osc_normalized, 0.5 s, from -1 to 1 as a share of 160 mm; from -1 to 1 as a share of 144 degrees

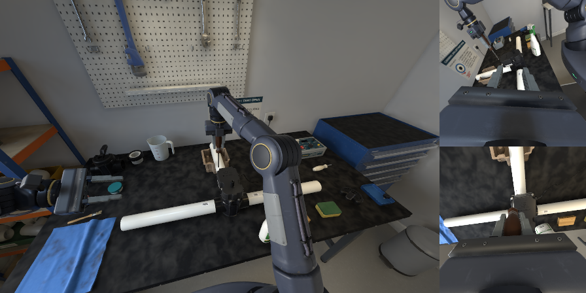R 603 -139 326, 1 1 -100, -8 -100 -1, 27. L 404 210 374, 14 -94 -30, -88 3 -48, 42. Base. Camera 58 -18 744, 78 -18 -61, -23 -97 0

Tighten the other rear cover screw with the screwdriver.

[0.002, 0.028, -0.115, -0.001, 0.000, 0.017, 1.00, 0.000, 0.000, 0.000, 0.000, 0.000, 0.000, 0.23, 0.000, 0.000, 0.000]
